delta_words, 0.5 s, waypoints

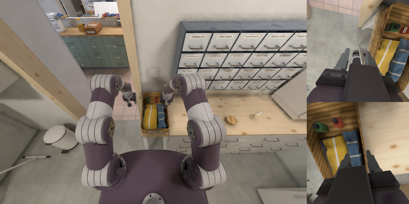R 98 678 523, 0 97 24, 100 0 1, 50. L -182 686 538, 1 98 20, 100 -1 1, 50. Base. Head 0 52. Camera 825, 0 78 62, 100 0 0

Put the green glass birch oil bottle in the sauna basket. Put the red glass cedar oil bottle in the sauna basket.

R right 25 up 2 near 28 tipnear 2 L right 0 tipaway 0 B500500500 E500500
